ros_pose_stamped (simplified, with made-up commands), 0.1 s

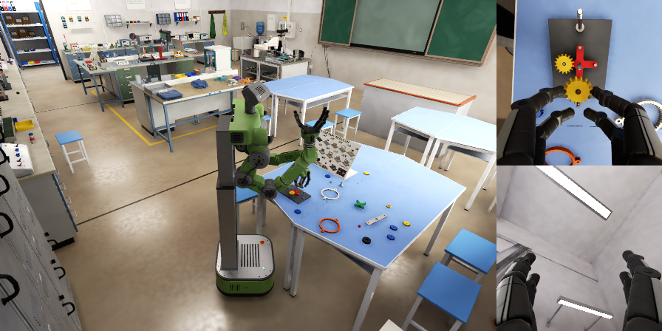R 325 -241 763, -9 -9 99, -99 -8 -9, 126, tips 18 -74 147, 18 74 147, -18 74 147, -18 -74 147. L 401 75 114, -2 1 -100, 78 62 -1, 37, tips 18 25 147, 18 -29 147, -18 -15 144, -18 15 144. Base. Camera 9 -1520 1233, 1 86 -51, 100 -1 0
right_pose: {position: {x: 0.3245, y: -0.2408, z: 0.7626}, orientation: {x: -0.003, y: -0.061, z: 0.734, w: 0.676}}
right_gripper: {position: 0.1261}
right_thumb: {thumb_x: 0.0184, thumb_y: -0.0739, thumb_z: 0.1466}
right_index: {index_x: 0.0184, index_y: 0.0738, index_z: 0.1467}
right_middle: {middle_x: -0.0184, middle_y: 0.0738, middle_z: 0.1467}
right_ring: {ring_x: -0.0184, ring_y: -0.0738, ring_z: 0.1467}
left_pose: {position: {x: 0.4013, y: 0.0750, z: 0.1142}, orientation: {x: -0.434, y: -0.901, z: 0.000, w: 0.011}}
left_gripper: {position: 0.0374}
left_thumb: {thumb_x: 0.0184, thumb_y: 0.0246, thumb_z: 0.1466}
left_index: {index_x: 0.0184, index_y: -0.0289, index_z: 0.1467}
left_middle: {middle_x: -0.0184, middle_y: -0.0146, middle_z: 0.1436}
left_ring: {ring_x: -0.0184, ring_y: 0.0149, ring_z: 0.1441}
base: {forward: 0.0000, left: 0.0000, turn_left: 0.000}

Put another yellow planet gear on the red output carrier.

right_pose: {position: {x: 0.3252, y: -0.2404, z: 0.7630}, orientation: {x: -0.003, y: -0.060, z: 0.734, w: 0.676}}
right_thumb: {thumb_x: 0.0184, thumb_y: -0.0738, thumb_z: 0.1467}
right_index: {index_x: 0.0184, index_y: 0.0736, index_z: 0.1467}
right_middle: {middle_x: -0.0184, middle_y: 0.0736, middle_z: 0.1467}
right_ring: {ring_x: -0.0184, ring_y: -0.0736, ring_z: 0.1467}
left_pose: {position: {x: 0.4019, y: 0.0745, z: 0.0823}, orientation: {x: -0.435, y: -0.901, z: 0.004, w: 0.009}}
left_gripper: {position: 0.0229}
left_thumb: {thumb_x: 0.0184, thumb_y: 0.0169, thumb_z: 0.1445}
left_index: {index_x: 0.0184, index_y: -0.0170, index_z: 0.1443}
left_middle: {middle_x: -0.0184, middle_y: -0.0150, middle_z: 0.1440}
left_ring: {ring_x: -0.0184, ring_y: 0.0153, ring_z: 0.1437}
base: {forward: -0.0001, left: -0.0002, turn_left: 0.000}
